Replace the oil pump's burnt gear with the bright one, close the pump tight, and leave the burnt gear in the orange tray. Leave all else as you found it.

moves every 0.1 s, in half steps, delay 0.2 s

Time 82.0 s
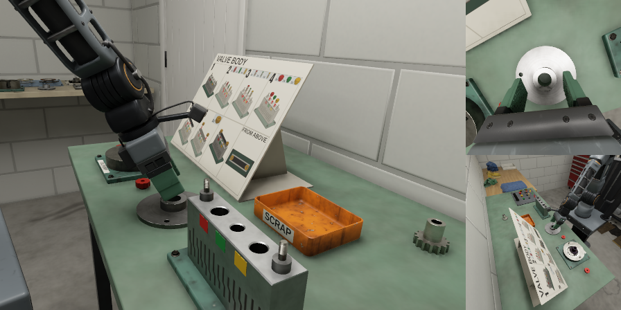C519 R475561384542590512526500403064e412455337

R444472585502476497500
R440478597505474496500
R439480603506472494500
R438482605504472493500
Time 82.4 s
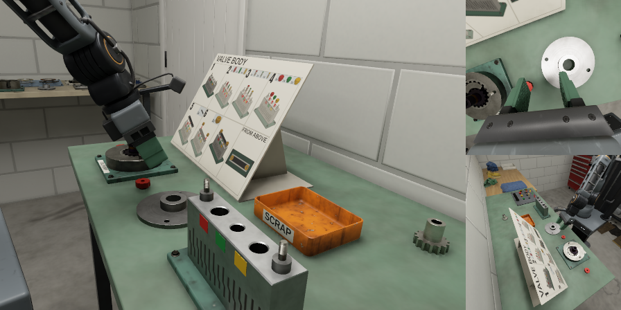C519 R464553400542588520541501409045e409455335

R438482605506472492500
R440482602506472492500
R446486592504476493500
R458492578504480493500
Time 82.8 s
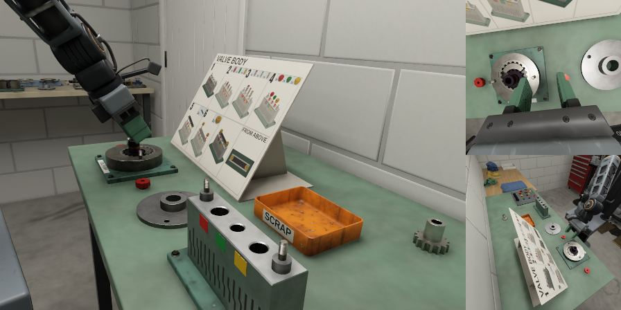C519 R450549422542585531559501419045e409456342

R475504556503486495500
R491512535502492497500
R499512516
R501504506502498501500
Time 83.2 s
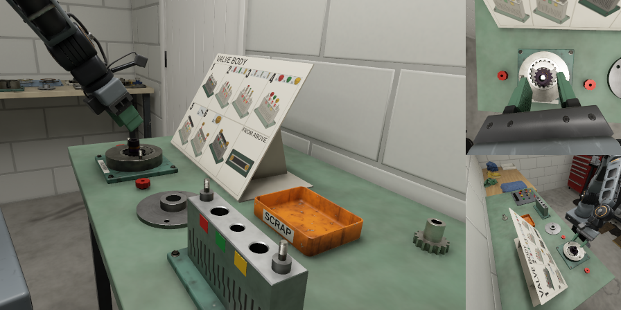C519 R444549434542583537567500426045e409457350

hold
hold
hold
R507516507
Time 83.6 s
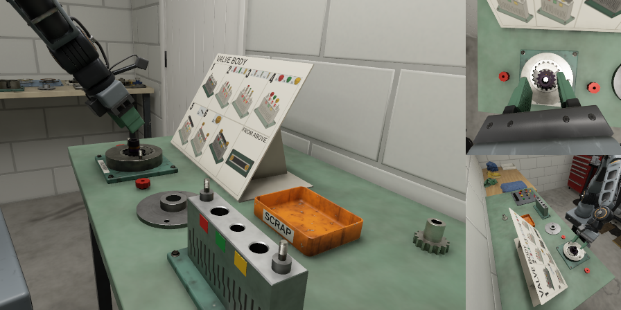C519 R444550435541583538568500426045e409457350

R516532513
R516540513
R510540507
R503534502
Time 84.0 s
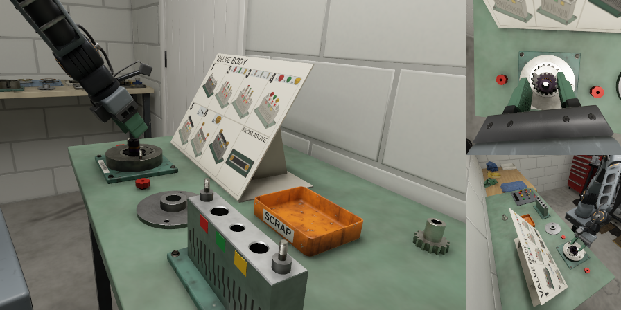C519 R447555437541583538568500426045e411459356

R500528500500500500470
R498518499
R500510500
R500504500
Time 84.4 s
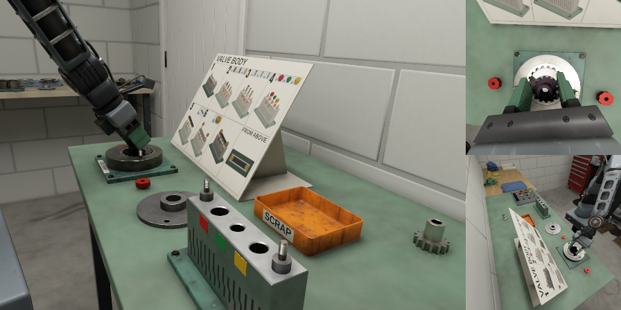C519 R447561437541583538567500426045e412461360

hold
hold
hold
hold
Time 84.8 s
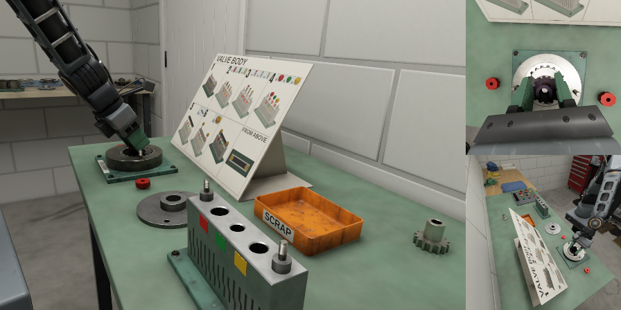C519 R447562437541583538567500426029e412461360

hold
R500478500
R500456500
R501440498
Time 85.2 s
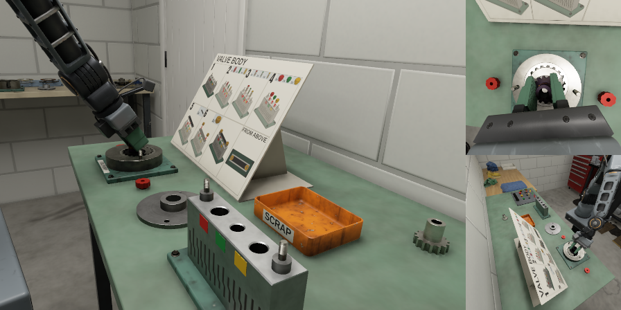C519 R447561437541583538568500426025e412461359

R502434497
R509434482500504500500
R520440463500508500500
R536458431499514502500
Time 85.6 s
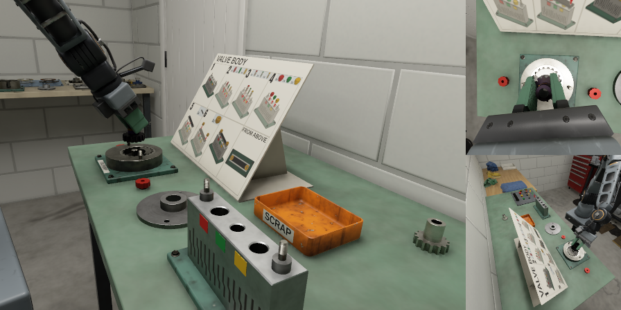C519 R448547436541583538567500426025e410457350

R551474404498518503500
R560482388498522503500
R562484385497524501500
R568488387497524501500
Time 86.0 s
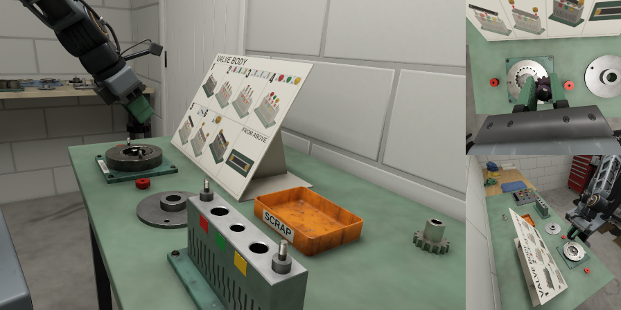C519 R458541417544584532557501418025e407455336

R576490389497524501500
R587492397497526501500
R595496407497526501500
R608500420498526499500
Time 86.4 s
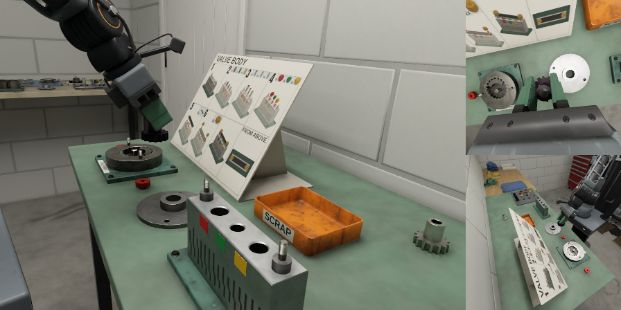C519 R474538394548585523542500409025e403454327

R615504432498526499500
R622506446499526497500
R627510457499524497500
R630512464501524496500
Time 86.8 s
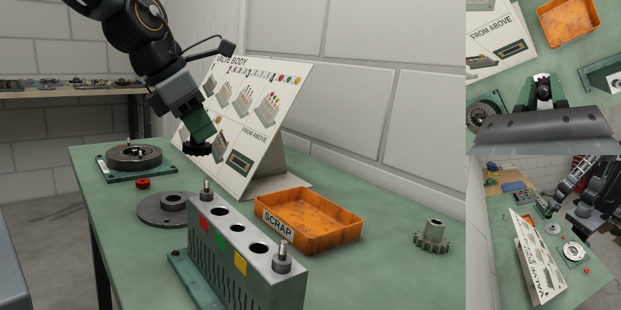C519 R497539380552585513524500403025e411455333

R628514470501524496500
R618514475501520496500
R603516479501518496500
R573518484501512496500
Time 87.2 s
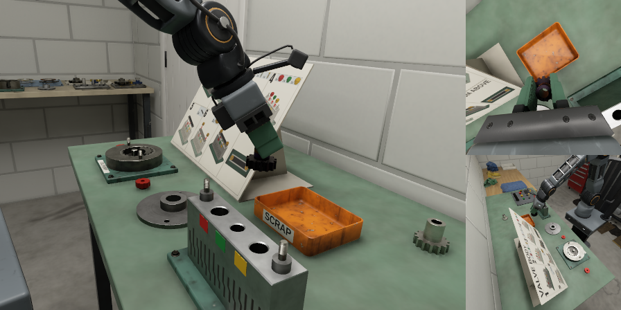C519 R524542373554584504508500400025e430459340

R546520492499506497500
R523512498
hold
R500500500
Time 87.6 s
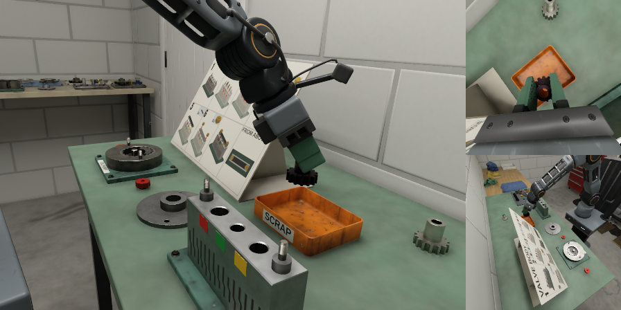C519 R535546371556583501502500400025e439464343

hold
hold
hold
R507514500
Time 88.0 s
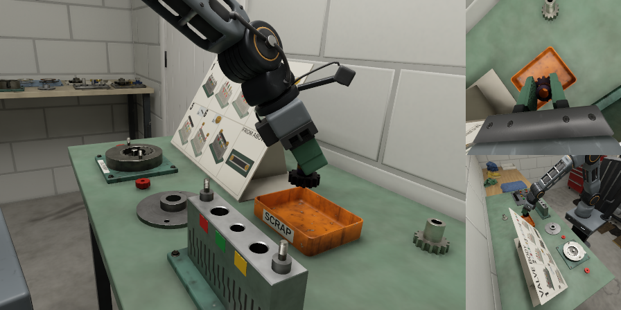C519 R535546371556583501502500400025e439464343

R514534500
R520554499
R522562500
R514562500502500501500
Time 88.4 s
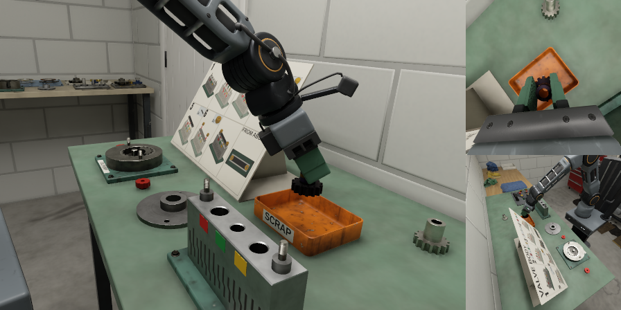C519 R538553371556583501502500400025e443467344

R507556500
R500542500
R497530501
R497516501
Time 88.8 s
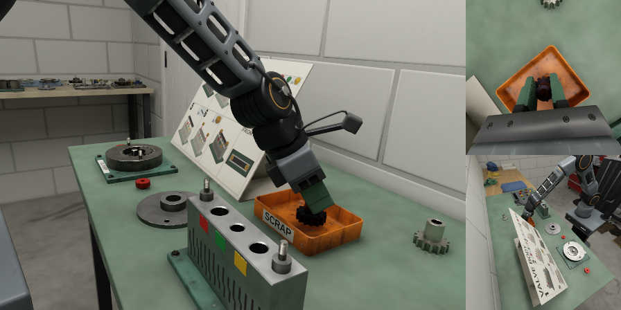C519 R540565371556583502502500400025e450472346

R500508500500500500517
R500506500
hold
R500506500500500500500
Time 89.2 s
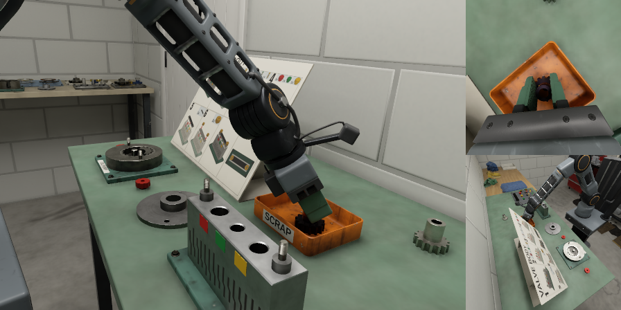C519 R540567371556583502502500400025e451472347

hold
hold
hold
hold
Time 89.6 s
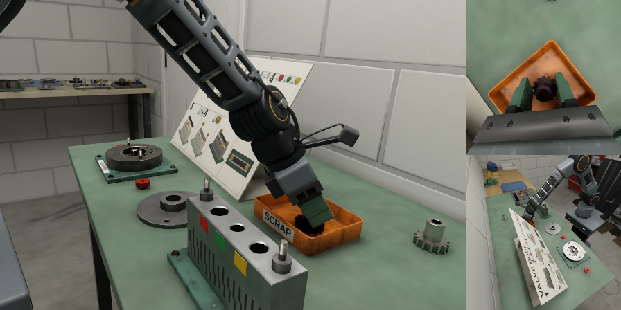C519 R540568371556583502502500400042e451473347

R491480499
R481458499
R474440500
R477436499500500500506
R502448494
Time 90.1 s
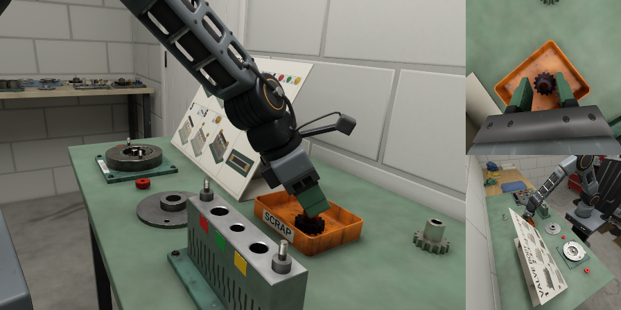C519 R537560371556583502502501400042e446468345

R535466487499502502500
R575484480499504502500
R603496475500504500500
R620504471500504500500
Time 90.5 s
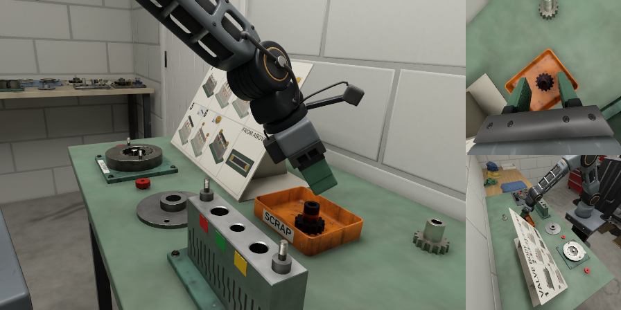C519 R543552368556583501501500400048e447468344

R626506469500504500500
R620508471499504497500
R603510475499504497500
R574514482
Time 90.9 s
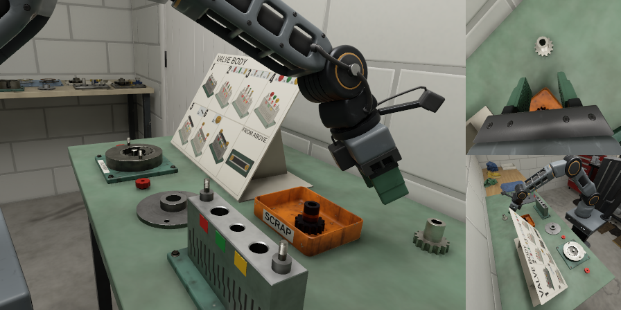C519 R569553362555583499498500400048e464484344

R547518490
R522512496
R507504500
R500500500500502500500
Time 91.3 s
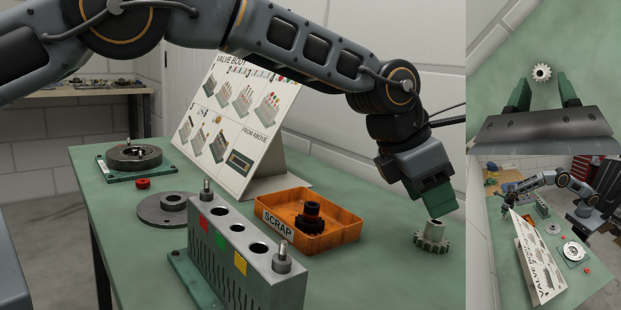C519 R580556360556583498497500400048e472496344

hold
hold
hold
R518510505
R534524510
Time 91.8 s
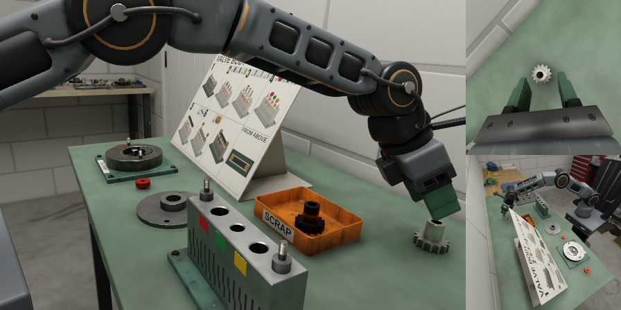C519 R580556360556583498496500400048e472496344

R534540510
R524540507
R514536504
R506532502499500497467
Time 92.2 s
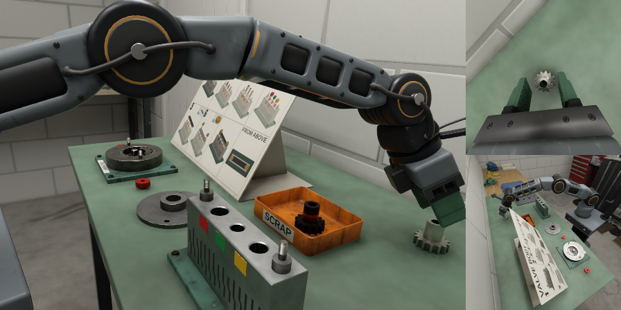C519 R586562362555583498496500400048e477509345

R502522501
R499512502
hold
hold
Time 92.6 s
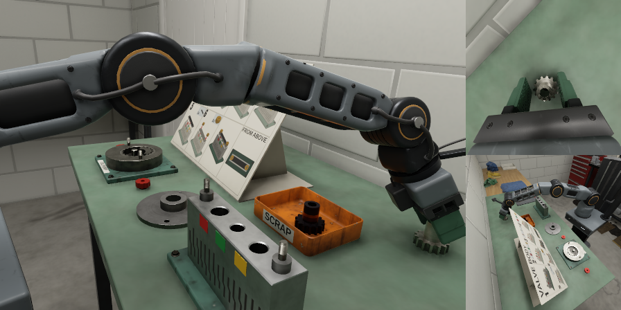C519 R588567362556583498496500400048e478512346

hold
hold
hold
hold
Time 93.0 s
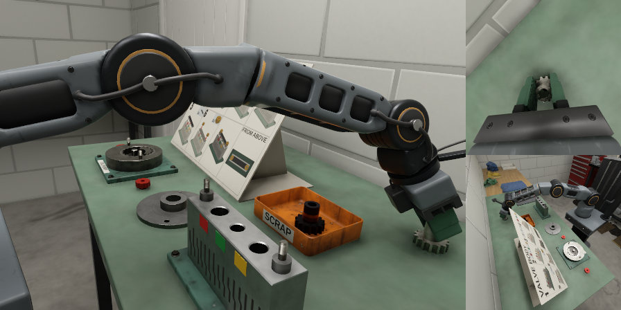C519 R588568362556583498496500400025e478512346

R491482499
R481460499
R473440501
R467438502500498500500
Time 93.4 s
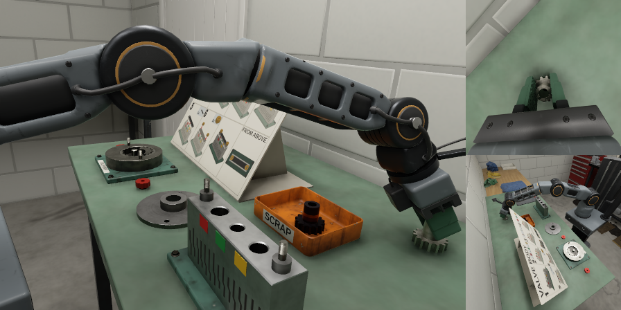C519 R586564362556583498496500400025e476507345

R450440503502496501500
R427446502501494503500
R400458503499492502500
R380472507499488502500
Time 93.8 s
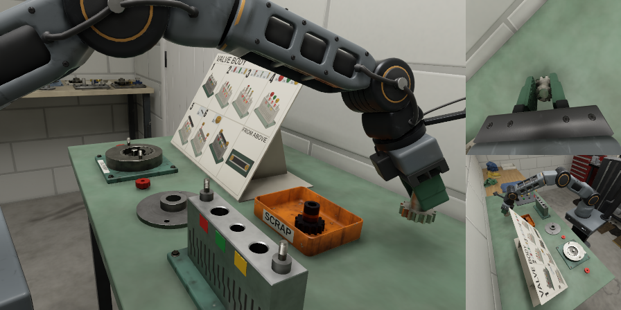C519 R575552363556583500499500400025e467489344

R370478508501486503500
R369478506499486504500
R370478508499486504500
R369480509501486503500
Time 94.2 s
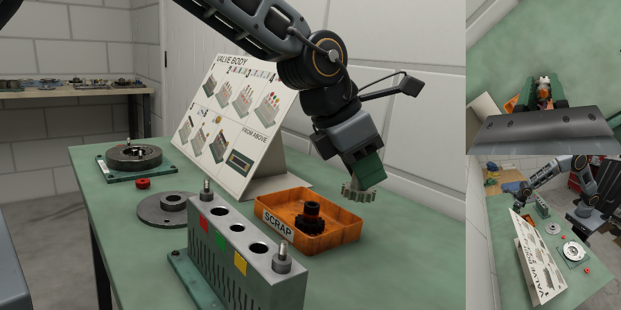C519 R548547364555583504508500400025e447468341

R369482516499486502500
R371484525499484502500
R375486537501484503500
R376488545501484503500
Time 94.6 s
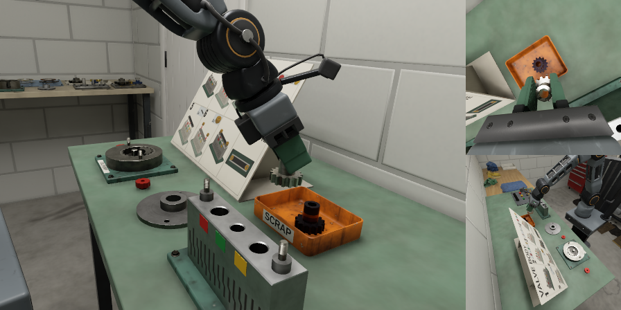C519 R520543367554584510519500402025e426458337

R380490557499484502500
R385492568500484500500
R395496579502484501500
R401500588502484501500
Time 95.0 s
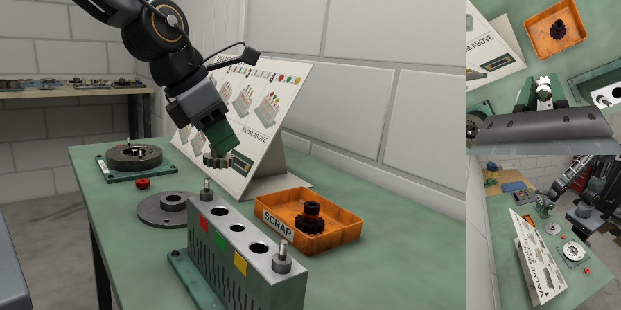C519 R494541379552584516530500405025e408454331

R407504597500484500500
R413504606500486500500
R420506610500486500500
R423508612503486499500
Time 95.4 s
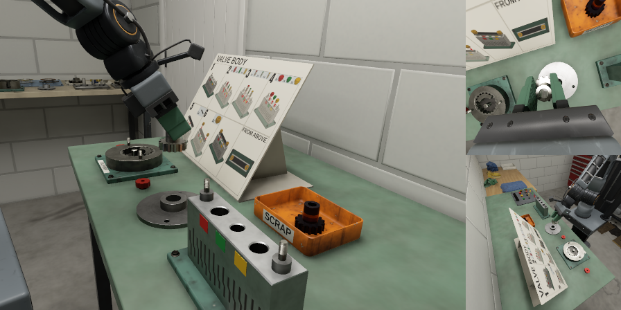C519 R474541398550584522540500408025e406454331

R425508613503484499500
R425508613501484498500
R431508603501486498500
R439512589503490499500
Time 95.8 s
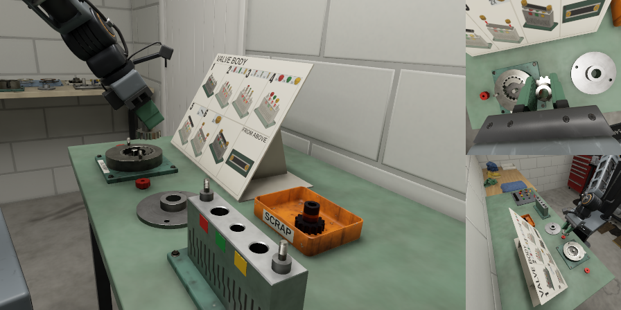C519 R458543421548583527550500413025e409455341

R456528567503492499500
R473546544500494500500
R487550523
R494542508
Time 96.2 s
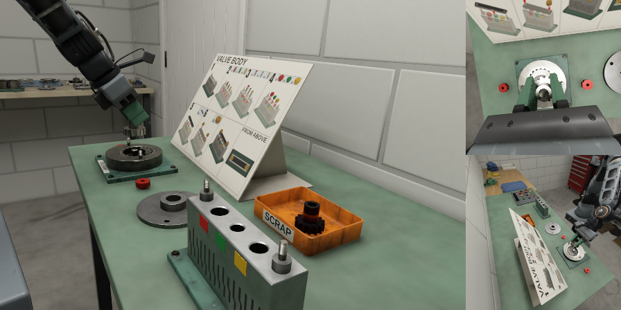C519 R448549436547583531555500416025e410458353

R497524501
hold
hold
hold
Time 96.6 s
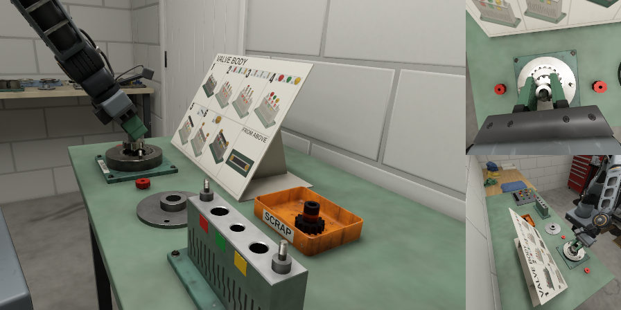C519 R447555437547583531555500417025e410460358

hold
R499500502
R499502502501500498500
R502504501
R500508500
R500508500
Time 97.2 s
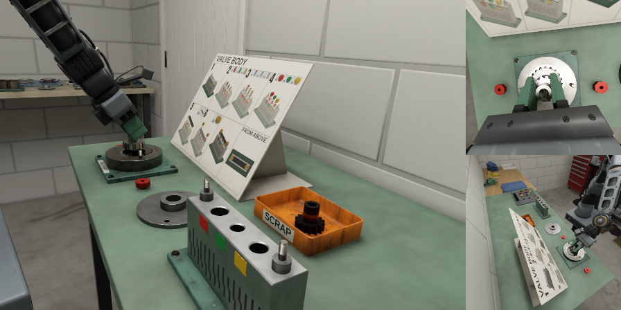C519 R447556437547583531555500417025e410460358

R500510500
R500510500
R500510500
R498508499
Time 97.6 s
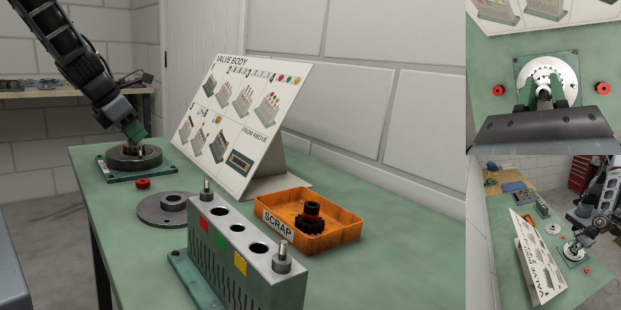C519 R447558437547583531555500417025e411461360

R499510497
R501510498
R500510500
R500510500
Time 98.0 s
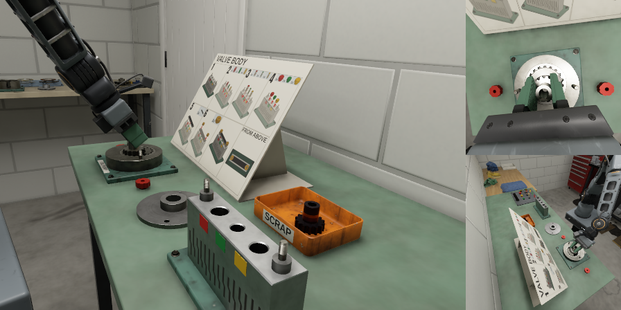C519 R447560437547582531555500417025e411462361

R500510500
R500506500
hold
hold
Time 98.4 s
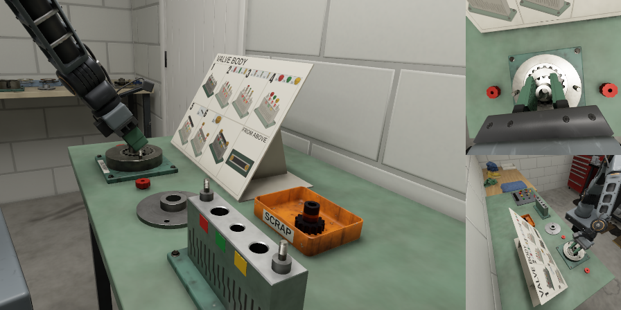C519 R447562437547583531555500417025e411462362

R500498500
hold
hold
hold
R500500500500500500517
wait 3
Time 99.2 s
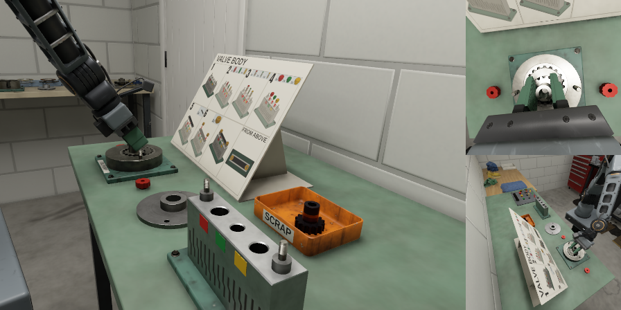C519 R447562437547583531555500417025e411462362

hold
hold
R497494498
R490478493
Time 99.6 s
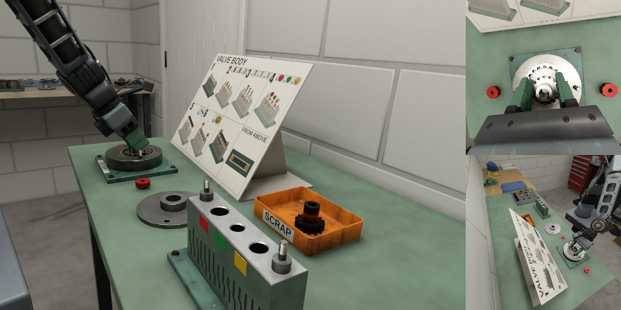C519 R447562437547583531555500417042e411462362

R483460486
R480446480501500503500
R487446470498502506520
R507462454495504511500
